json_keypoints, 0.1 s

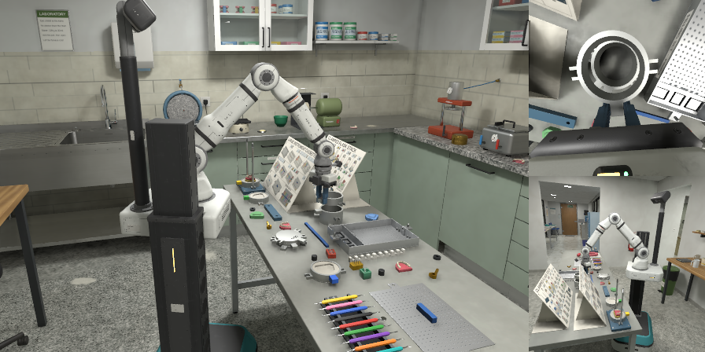R 221 -497 111, 0 0 -100, -69 -73 0, 22. Base. Camera -1371 -449 713, 95 12 -30, 12 -99 0
{"arm": {"points": [221.1, -496.3, 231.0, 235.2, -481.5, 110.9, 206.7, -511.8, 111.0]}, "base": [0.0, 0.0, 0.000]}

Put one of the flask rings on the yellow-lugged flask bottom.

{"arm": {"points": [225.4, -472.6, 265.8, 232.5, -465.6, 145.7, 218.1, -480.1, 145.8]}, "base": [0.1, 0.0, 0.000]}
